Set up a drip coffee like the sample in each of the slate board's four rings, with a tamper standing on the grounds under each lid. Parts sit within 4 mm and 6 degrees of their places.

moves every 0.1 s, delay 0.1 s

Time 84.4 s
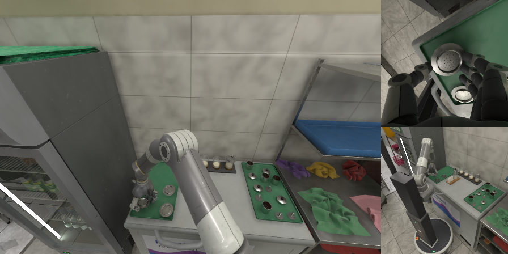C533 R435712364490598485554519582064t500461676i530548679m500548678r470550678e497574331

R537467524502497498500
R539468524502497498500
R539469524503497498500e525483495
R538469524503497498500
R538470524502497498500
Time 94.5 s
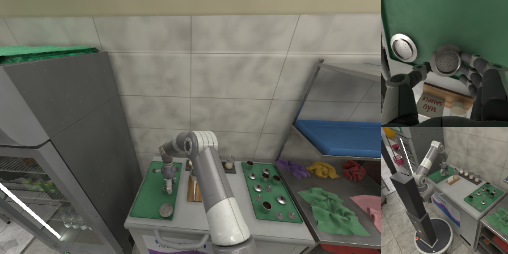C533 R470713395502598482489518598067t500457676i530545678m500547678r470550678e514583344

R512477545504500501500
R516477545505500500500
R519476543506500500500
R521475542507500501500
R525475540506500501500
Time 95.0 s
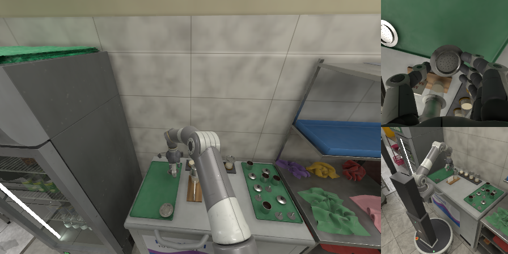C533 R477699418501600490489510599067t500457676i530545678m500547678r470550678e517586346

R530475537506500500500
R535475533507500500500e520497502
R538475529507500501500
R544479524507500501500
R547486520506500500500
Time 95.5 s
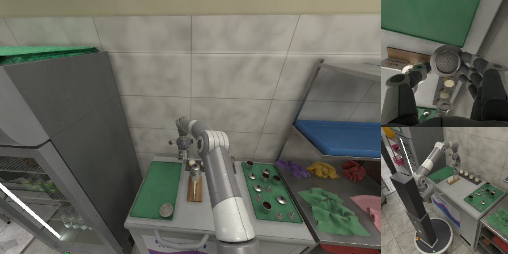C533 R494685438499600502489498599067t500457676i530545678m500547678r470550678e526586348

R549496516506500500500
R550507512506500501500
R551514507506500501500
R549515503506500500500
R539513500505500500500
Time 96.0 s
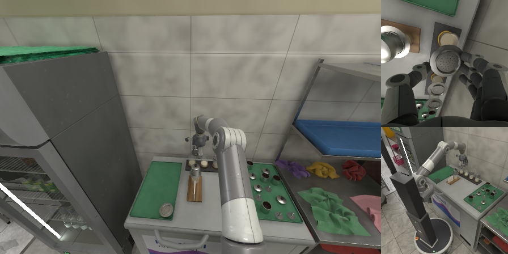C533 R522685447498599513489487598066t500457676i530545678m500547678r470550678e540582347

R526509499
R513505499501500500500
hold
R501499500
R501499500
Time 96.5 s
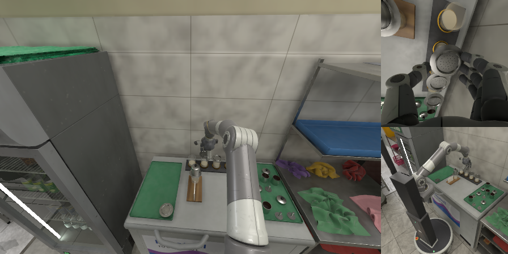C533 R534690447498598518489482598066t500457676i530545678m500547678r470550678e548581345

hold
hold
R500512500500500501500
R500524500500500502500
R501525500
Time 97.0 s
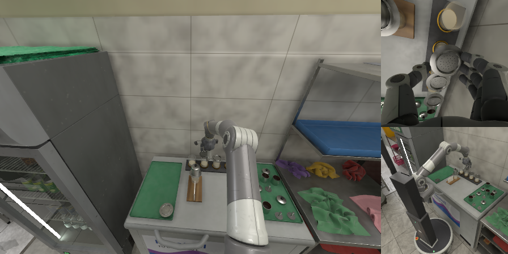C533 R535691447497598518489482598066t500457676i530545678m500547678r470550678e548582346

R500516500
R499507499
R499502500
hold
hold
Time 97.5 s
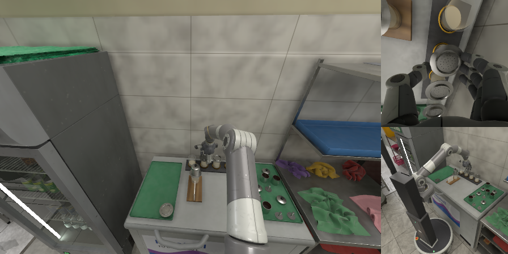C533 R535699447496598518489481598066t500457676i530545678m500547678r470550678e549585348

Rt500502500i500498500m500498500
R499499500t500501500i500499500m500499500
R499490499t500499500i500501500m500501500r500501500
R497478498t500498500i500502500m500502500r500503500
R490464493499499500500t500496500i500504500m500504500r500504500
R482457488498499500500t500495500i500505500m500505500r500505500
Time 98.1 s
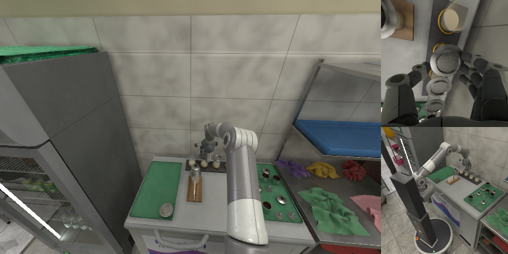C533 R533693446496598518489482598069t500456676i530546679m500548678r470552678e548583346

R479456485497498500500t500491500m500503500r500503500e493475485
R476458483496498499500t500493500m500501500r500499500e492478485
R473468479496498499500m500499500r500496501e488480486
R467479474495497499500r500496501
R464489469494497499500r500497500
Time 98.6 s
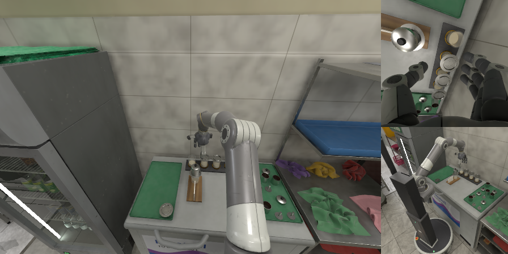C533 R520672436496599513485487598080t500448676i530551679m500551678r470553678e543569338

R462496466494496499500
R463501464494496499500
R464503462494496499500
R466511462494497499500
R469519463495497499500
